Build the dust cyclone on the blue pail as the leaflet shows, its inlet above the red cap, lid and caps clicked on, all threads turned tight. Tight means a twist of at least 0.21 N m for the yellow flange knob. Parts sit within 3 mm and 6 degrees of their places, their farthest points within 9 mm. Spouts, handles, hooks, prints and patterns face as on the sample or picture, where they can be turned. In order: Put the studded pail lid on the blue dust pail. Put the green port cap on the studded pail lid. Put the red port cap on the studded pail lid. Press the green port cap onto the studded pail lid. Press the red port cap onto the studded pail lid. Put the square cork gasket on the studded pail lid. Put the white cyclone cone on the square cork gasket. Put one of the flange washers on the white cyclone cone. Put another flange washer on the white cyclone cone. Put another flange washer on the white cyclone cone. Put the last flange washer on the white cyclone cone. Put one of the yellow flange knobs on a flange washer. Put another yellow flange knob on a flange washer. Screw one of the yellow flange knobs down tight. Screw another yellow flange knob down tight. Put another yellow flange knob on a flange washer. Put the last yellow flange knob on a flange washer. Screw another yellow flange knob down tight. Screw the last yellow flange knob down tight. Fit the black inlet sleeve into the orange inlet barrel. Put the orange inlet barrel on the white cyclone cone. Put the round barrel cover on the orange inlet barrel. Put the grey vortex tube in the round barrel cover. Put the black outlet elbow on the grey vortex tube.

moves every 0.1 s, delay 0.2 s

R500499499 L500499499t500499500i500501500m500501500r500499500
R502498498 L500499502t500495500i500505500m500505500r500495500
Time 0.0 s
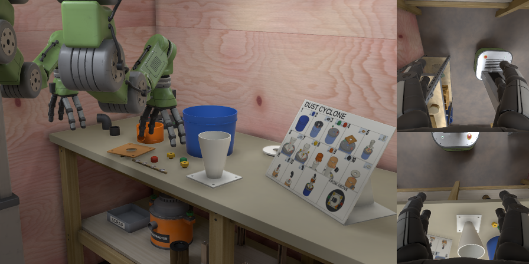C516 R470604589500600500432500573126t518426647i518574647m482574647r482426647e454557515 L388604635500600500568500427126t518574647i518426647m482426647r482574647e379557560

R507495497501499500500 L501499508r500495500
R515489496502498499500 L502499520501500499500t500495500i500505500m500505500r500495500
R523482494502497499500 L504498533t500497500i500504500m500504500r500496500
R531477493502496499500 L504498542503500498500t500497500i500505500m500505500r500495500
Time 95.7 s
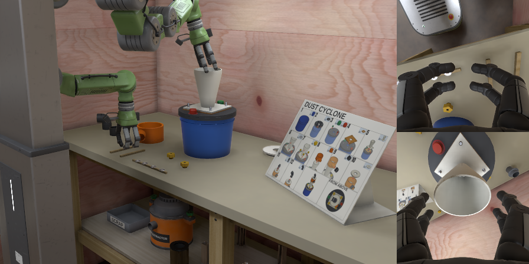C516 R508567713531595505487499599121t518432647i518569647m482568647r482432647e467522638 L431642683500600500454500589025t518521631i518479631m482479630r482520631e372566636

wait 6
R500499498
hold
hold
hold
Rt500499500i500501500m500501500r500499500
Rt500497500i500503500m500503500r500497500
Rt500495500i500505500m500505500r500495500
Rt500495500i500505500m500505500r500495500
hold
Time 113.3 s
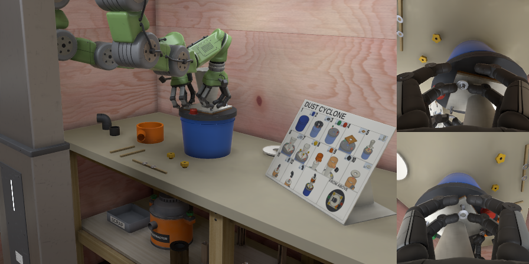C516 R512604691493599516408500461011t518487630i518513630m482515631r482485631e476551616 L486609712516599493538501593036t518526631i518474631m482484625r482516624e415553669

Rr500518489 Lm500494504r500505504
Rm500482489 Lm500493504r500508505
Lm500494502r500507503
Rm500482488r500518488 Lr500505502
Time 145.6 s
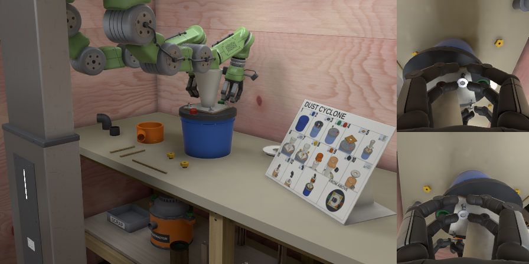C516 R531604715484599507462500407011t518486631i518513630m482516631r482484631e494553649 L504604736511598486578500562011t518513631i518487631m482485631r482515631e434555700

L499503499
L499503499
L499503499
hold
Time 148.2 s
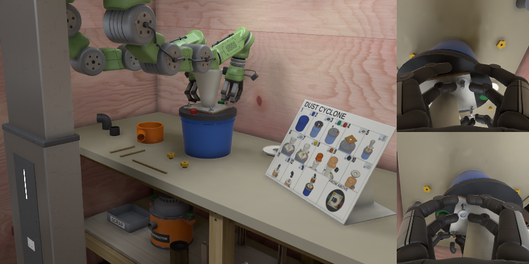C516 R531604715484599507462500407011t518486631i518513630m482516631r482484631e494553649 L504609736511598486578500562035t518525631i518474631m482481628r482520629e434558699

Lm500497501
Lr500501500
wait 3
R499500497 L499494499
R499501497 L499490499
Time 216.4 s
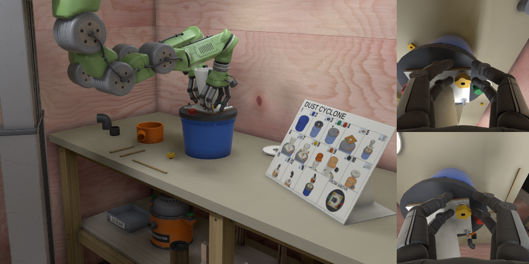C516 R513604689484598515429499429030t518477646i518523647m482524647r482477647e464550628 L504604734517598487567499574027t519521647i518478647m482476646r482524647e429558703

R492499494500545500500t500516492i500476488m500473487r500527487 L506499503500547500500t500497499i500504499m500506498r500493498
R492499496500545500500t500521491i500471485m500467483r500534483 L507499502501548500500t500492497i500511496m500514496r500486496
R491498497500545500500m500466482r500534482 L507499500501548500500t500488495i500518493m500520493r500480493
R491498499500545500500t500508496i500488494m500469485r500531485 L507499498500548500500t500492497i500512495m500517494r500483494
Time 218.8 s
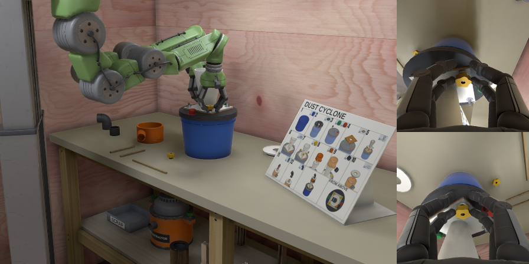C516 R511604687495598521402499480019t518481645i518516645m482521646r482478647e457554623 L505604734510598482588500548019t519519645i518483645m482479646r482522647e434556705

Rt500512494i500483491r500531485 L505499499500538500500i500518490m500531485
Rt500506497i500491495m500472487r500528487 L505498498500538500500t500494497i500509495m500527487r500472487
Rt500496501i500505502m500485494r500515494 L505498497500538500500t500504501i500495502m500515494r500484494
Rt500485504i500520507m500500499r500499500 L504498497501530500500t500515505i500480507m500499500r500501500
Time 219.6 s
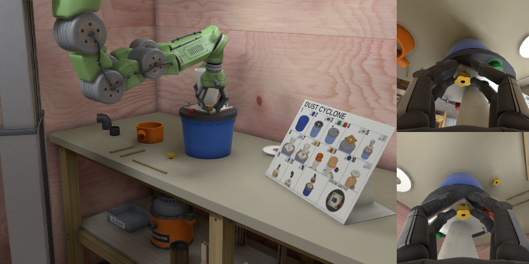C516 R511603687495598521402500480033t518475646i518524647m482525647r482476647e457556623 L509604734493598481594500466033t519526646i518476646m482475646r482525646e446554710

Lt500500501i500499500
Rt500501500r500501500 Lm500501500r500499500
Lt500499500i500501500
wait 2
R498499503501490500500t500498500i500501500m500501500r500499500 L497499495498488500500t500501500i500499500m500499500r500501500
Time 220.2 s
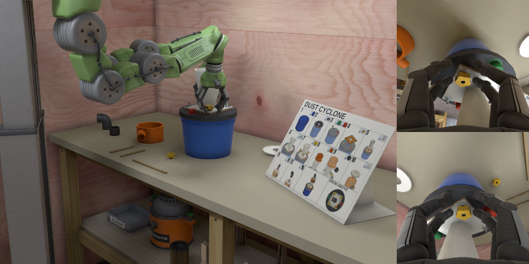C516 R511604687495598521402500480037t518474647i518527647m482527647r482473647e457557623 L509604734493598481594500466037t519527647i518473647m482473647r482527647e446554709

R498499507503480501500t500503500i500496500m500497500r500503500 L496498492496476500500t500498500i500503500m500503500r500497500
R498498508504477501500t500504499i500495499m500496499r500505499 L496498491496472501500i500504499m500505499r500495499
R498498508504477501500t500509498i500487497m500488497r500512497 L496499492496472501500t500492498i500512497m500513497r500487497
R498498505503476501500t500504500i500496500m500496500r500504500 L496499494497473501500t500496500i500504500m500504500r500496500
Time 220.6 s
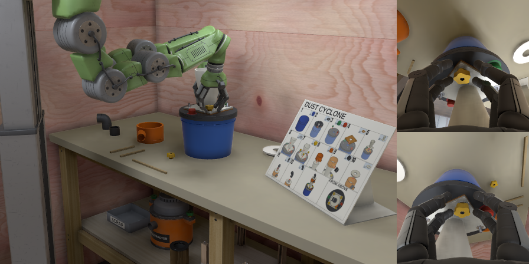C516 R510604690489597522409499458033t518476647i518524647m482525647r482475647e460556625 L508604732499597475600499494034t519525646i518475646m482475647r482525647e442554709

R499498502502478500500t500506501i500495501m500495501r500506501 L497499496498475500500t500494501i500505501m500505501r500495501
R499499499501487500500t500509501i500493501m500493501r500508501 L498499498499484500500t500491501i500507501m500507501r500493501
Rt500503499i500495499m500495499r500505499 Lt500496500i500502500m500502500r500498500
R499499499500499500500t500510496i500484494m500484494r500515494 L499498499t500493497i500511496m500511496r500489496
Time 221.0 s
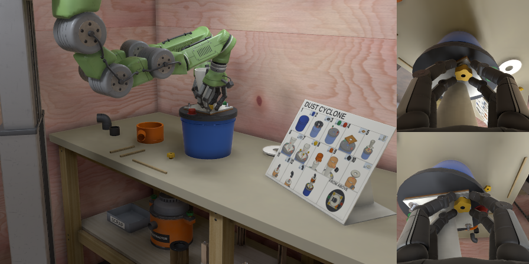C516 R510603692482596520425500433017t518484647i518517647m482518647r482483647e463554628 L508604730508596473596500528019t519518647i518483646m482483647r482517647e437555707

Rt500515492i500477488m500477489r500524488 Lt500486494i500520492m500520491r500480491
Rt500512495i500482492m500481492r500520491 Lt500488495i500517493m500517493r500483493
R499498498501501500500t500509496i500483492m500482492r500519491 Lt499489496i500517493m500515494r500483493
R499498498501506500500t500507497i500485493m500484493r500518492 L499498499501502500500t499489495i500518492m500516493r500483492
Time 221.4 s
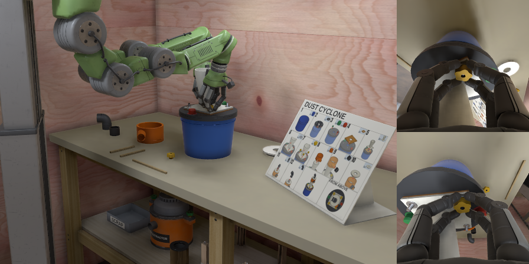C516 R510604692481596520426500433003t519491644i518509644m482512645r482487645e463554628 L508604730507596473596501529007t519512645i518489645m482491644r482511645e437555707

R499498497500512500500 L499498499501505500500
R499498496500520500500 L499498500500508500500t499487494i500520490m500518491r500480490
R498498495500526500500t499509496i500485493m500484492r500519491 L499498501500511500500t499485493i500523489m500520490r500477489
R498498494500531500500t499511495i500484492m500481491r500521490 L499498502500513499500t499484492i500525487m500522488r500475487
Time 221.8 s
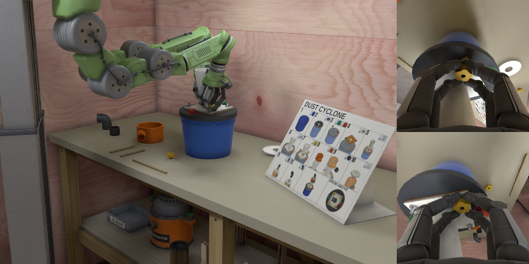C516 R510604692484596522418500443002t519490644i518508644m482511645r482488645e462555627 L508604730506596474597501524007t519512645i518489645m482492644r482511645e438554707

R499498494500533500500t499514493i500483491m500479489r500522488 L498498502500513500500
R500498494500534500500i500482490m500477488r500524487 L497498502501513500500t499484492i500526486m500522487r500475486
R500498495500534500500t499516492i500482490m500475487r500525486 L497498502501514500500m500521488r500475487
R500497496500532500500r500524486 L497497501500513500500
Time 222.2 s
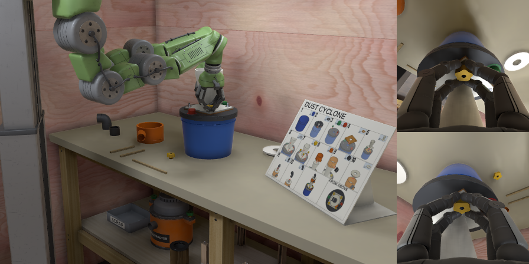C516 R509604692495596527401500483000t519490644i518503642m482511644r482490645e456558623 L508604730501596472600500506005t520510644i518489645m482495644r482509645e440553709

R501497498500527500500 L497498500500510500500
R501497498501517500500 L497498500500506500500
Lt497487494i500524488m500515490r500477488e506507503
Lt497488495i500523489m500514491r500478489e505507504
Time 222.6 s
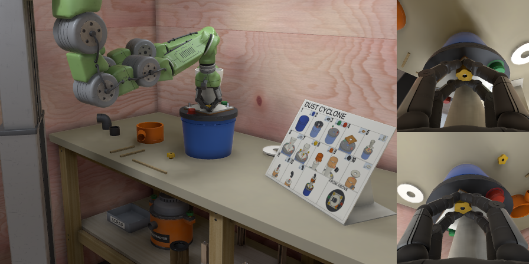C516 R509604692506596526403500523000t519491644i518502640m482509644r482494645e451560622 L508604730498596474600500490002t522508643i518490645m482499643r482509645e443553709

Lt497489495i500522489m500513492r500479489
L497498499499501501500t497490496i500521490m500512493r500480490
R501496497501503499500 Lt497491496i500520491m500511493r500481491
Rt500515493i500485493m500477488r500521487 Li500519492m500510494r500482492e502503502
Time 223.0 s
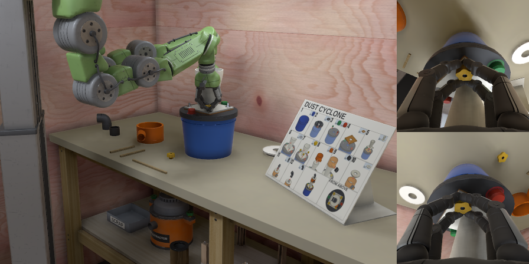C516 R509604692506596526403500524000t519491644i518502640m482509644r482494645e451560622 L508604730498596474599500490002t522508644i518490645m482499643r482509645e443555709

Lt497492497i500518492m500509494r500483492
Lt497493497i500517492m500508495r500484492
L497498500499503500500t497494498i500515493m500507496r500485493
Rt499513494i500486494m500478489r500520488 L497498500499511500500i500514494m500506496r500486494
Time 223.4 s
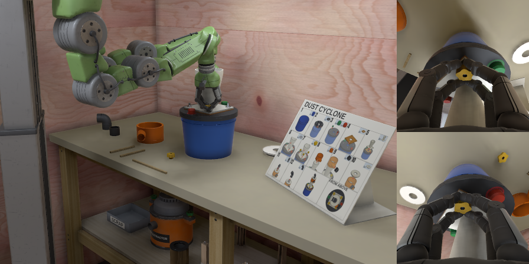C516 R509604692507596526403501524000t520492644i518502640m482509644r482494645e451560622 L508604730497596473599500490003t522508644i518489646m482498644r482510646e443555709

Rt499512495m500479490r500519489 L497498499500518500500t497495498m500505496r500487494
Ri500487495m500480490r500518489 L497498499500514501500t496494498m500506496r500485494
Rm500481490 Lt496497499i500512495m500505497r500486494
R501497498t499510495i500488495m500482491r500517490 L498498499499502500500t496498500i500511496m500503498r500487495
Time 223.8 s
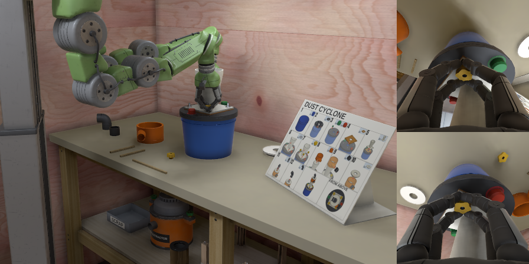C516 R509604692507596526403500525000t520493644i518503642m482509645r482493646e451560622 L508604730493596474597500474000t522506644i518490646m482498644r482511646e445554709

Rt499509496i500489496m500484493r500515492 Lt496499500i500510496m500502498r500489496
R501497498501501500500t499508497i500491497m500485494r500514493 L497498499t496501500i500508497m500500499r500491497
R501497498501496500500t499501499i500498500m500493497r500506496 L497498499500498500500t496502501i500506498m500499500r500492498
R501498498501492500500t499488501i500514503m500508500r500491499 L497499499499494500500t496503501i500505498m500497500r500494498
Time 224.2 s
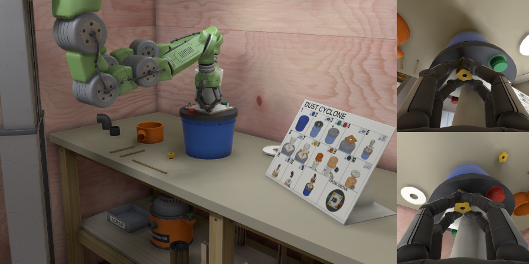C516 R509604692507596526403500525000t520492644i518503642m482509645r482492646e451560622 L508604730492596474596500473000t522506644i518489646m482497644r482511646e445554709

R501498498501491499500t499480502i500524504m500519501r500480500 L497499499499493500500
R501500498501492499500t499479502i500526504m500521501r500479501 L497499499499494500500t497502501i500504498m500497500r500495498
R499505498501493500500t499486501i500526504m500519501r500479501 L497499499499495500500t498506501i500498499m500492501r500500499
R498512499501495500500t500495501i500519502m500509500r500492501 L498499498500496500500t498514502i500489501m500484502r500511500
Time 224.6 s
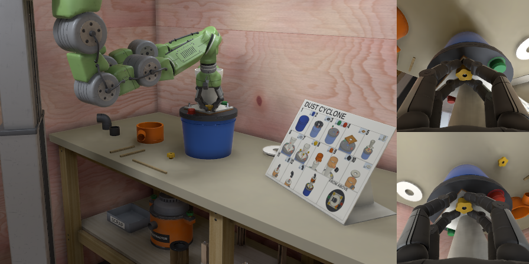C516 R510604691504596526401501512029t519475646i518520645m482524647r482478646e453559622 L508604731495596473599500483003t522508645i518490646m482495645r482511646e444554709

R499515499501497500500i500504500m500501500r500498500 L499499498500496500500t498519502i500483501m500477502r500517500
R499516498t500501500i500497500r500502500 L501498498499496500500t498519502i500483501m500480501r500518500
R499517497i500495500m500498501 L505499497t497516501i500490500m500488500r500516500
R499517497498500501500t500502499i500499500 L507500497t497511500m500495500r500512500
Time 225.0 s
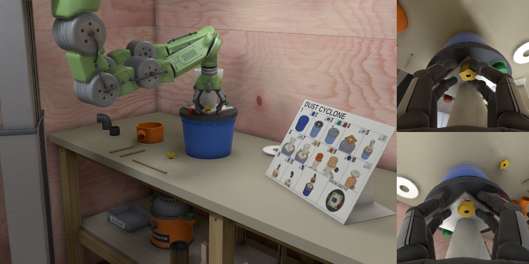C516 R509606692503596529400501507047t519470647i518533646m482529646r482469646e453561622 L507604731497596473600500490032t521524646i518476647m482476647r482523647e443554709

Rt500506499i500494500m500496500r500507499 L507499498t496507500r500509500
R499515496t500509498i500488498m500491498r500512498 L506497498t497504500
R499510495t500509498i500486498m500489498r500514498 L505496498t498499500i500504499m500504499r500498499
R499504495t500506499i500488499m500492499r500509499 L502496498t499490498i500512497m500512497r500487497
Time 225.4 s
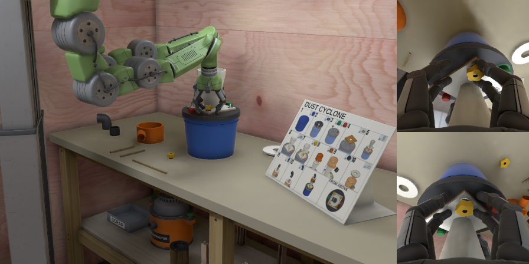C516 R509606693503596529400500508043t519473646i518532645m482526645r482471646e453561622 L509604730497596473600500490046t520533646i518471647m482471646r482530646e445554710

R497496496t500502500i500498500m500500501r500503500 L497496499t499482497i500520494m500521494r500477494
R496489496t500493502i500506502m500510502r500494502 L493495500t498480495i500523492m500523492r500474491
R497488498t500491502i500508502m500513502r500490502 L493495499t498489497i500510497m500510497r500486495
Ri500506502m500511502r500492502 Lt498500501i500496502m500496502r500498499
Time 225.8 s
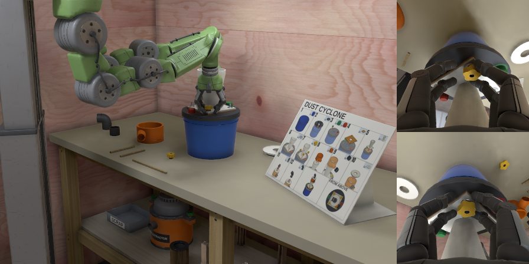C516 R510605692502596527400500508030t519478645i518524645m482522645r482479645e453560622 L510604730497596473600501490013t520518644i518489641m482489641r482516644e444554709

Ri500502501m500504501 Lt498501502i500498503m500497503r500496500
Rm500499500 Lt498508503i500490504m500489504r500505501
L500497499500500500500t498508502i500489503m500489503r500507501
R499499498 Lt498508501i500488502m500489502r500508500e502507501
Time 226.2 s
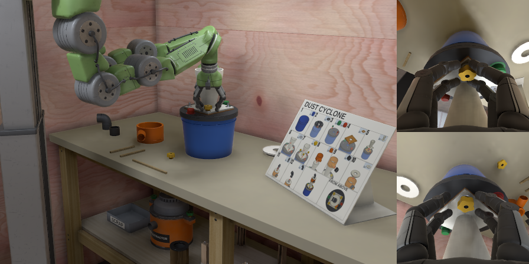C516 R509603692502596527400500507042t519471647i518529647m482531647r482471647e453559622 L509603730497596473600500491014t520518645i518488644m482487643r482516645e444554709

L498497498t498505500i500491501m500492501r500505500
Lt498502500m500495501r500503500
Lt498501500i500496501m500496501r500502500
Lr500502500
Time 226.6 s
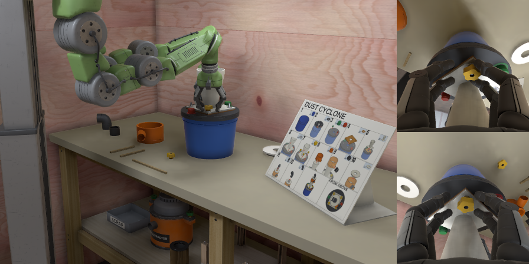C516 R510603692502596527400500507042t519471647i518529647m482529647r482471647e453559622 L509603730497596473600501491036t520527646i518475646m482476645r482525647e444555709

R499502498t500499500i500501500m500501500r500499500 Lt499500500
R499506498 Lt499501500i500498500m500498500r500503499
R499510498 Lt499502500i500497500m500497500r500504499
R499514499e500504500 Li500497500m500497500r500503500
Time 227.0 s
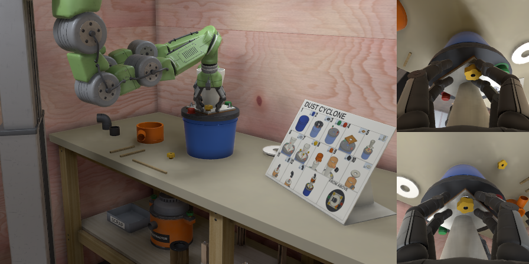C516 R510605692502596527400500507043t519470647i518529647m482530647r482470647e453560622 L509603730497596473600501491039t521528646i518473646m482473646r482527647e444555709

R498516498 Lr500503500
R498519498 Lt497499500
R498520498 L503498498
R499520498i500501501 L507500497t496497500
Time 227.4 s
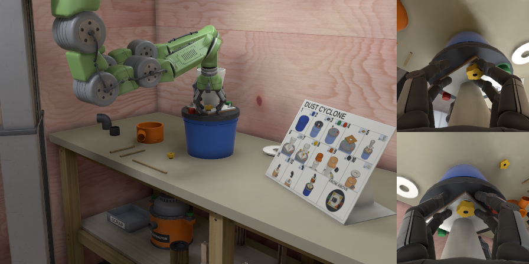C516 R510606692503596529400501507043t519470647i518529646m482530646r482470646e453560621 L508603731497596473600501491045t521532647i518471646m482471646r482530647e444554709

Rm500501502 L510499497
L511497496t497498500
L510496496t497499500
Ri500502502m500502503 L507493496
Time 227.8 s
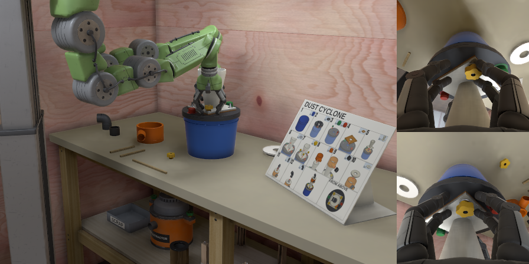C516 R510606692503596529400501508043t519470646i518529646m482529645r482469646e453560621 L511603731497596473600501491043t519530647i518470646m482471646r482529647e446554710

Rm500503503r500501502 L504493497t497499499
hold
R498516495m500504502 L498502499
R498510496i500502502m500504502 L496505500
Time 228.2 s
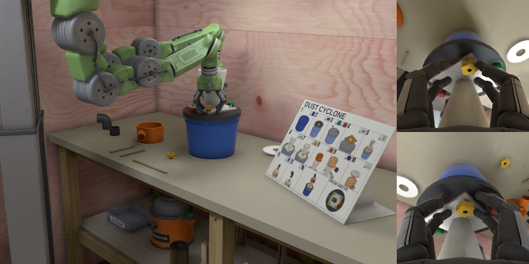C516 R510606692503595530400501508043t518470646i518529646m482528646r482470646e453560622 L513601730497596473600500491044t517530647i518470646m482471646r482530647e448552710

R498502496m500505502 L496505499
R498493496 L497503499r500499500
R498490497 Lt500498500
Ri500499499m500501500r500499500
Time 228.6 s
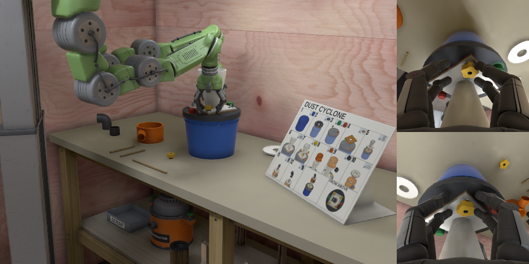C516 R510605691502596527400500507045t519470647i518531648m482531648r482471648e453559622 L512603730497596473600500491044t516530646i518470646m482471646r482530647e447554710

Rm500498499r500500499
L498499498
Rr500500499 Lt501497500
Ri500499500m500497499r500501500 Lt502498500
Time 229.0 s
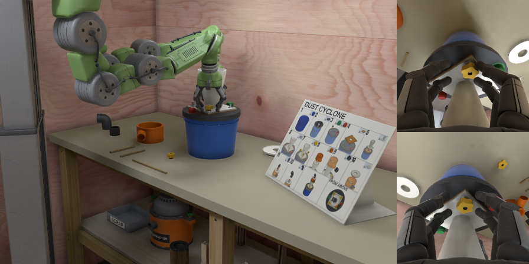C516 R510603691502596527400500507044t519470647i518530647m482531648r482470647e453558622 L512603730497596473600500491044t517531647i518470646m482471646r482530647e447554710

R498499498500498500500t500502499i500496499m500495498r500504499 L501500498500497500500t502497500i500503500m500503500r500497500
R497498499500494500500t500506499i500491498m500490498r500509498 L503500499500493500500t501494498i500509498m500509498r500490498
R497498499500492500500t500505500i500495500m500495500r500505500 L505500499500491500500t500487496i500520495m500519495r500480494
R497499499501492500500t500504501i500496501m500497501r500504501 L506501499500490499500t500478493i500531489m500530489r500469488
R498499499501492500500t500503501i500497501m500497501r500503501 L504501499500490499500t500481494m500525490
